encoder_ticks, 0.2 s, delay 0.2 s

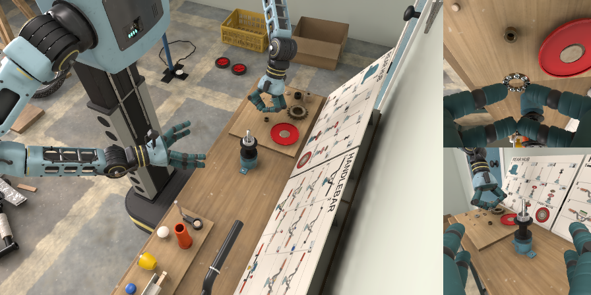R joints -38 65 -24 124 26 22 91, 320 -132 174, 63 76 -17, 77 -64 -1, 112, tips 19 -66 131, 19 66 131, -19 66 131, -19 -66 131. L joints 76 49 -112 97 -79 43 29, 424 137 91, -6 -43 -90, 99 -14 1, 15, tips 19 15 109, 19 -16 110, -19 -8 106, -19 8 106. Torso joints 821. Base. Camera 706 -572 905, -33 51 -80, 88 48 -7
1613,2785,1769,3458,2349,2295,3085,112,19,-66,131,19,66,131,-19,66,131,-19,-66,131,2913,2604,774,3152,1148,2537,2381,15,19,15,109,19,-16,110,-19,-8,106,-19,8,106,821,0,0,2048

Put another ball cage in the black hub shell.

1613,2785,1769,3458,2349,2295,3085,112,19,-66,131,19,66,131,-19,66,131,-19,-66,131,3022,2445,799,3187,1133,2586,2611,0,19,7,105,19,-3,100,-19,-4,103,-19,4,103,821,0,0,2048
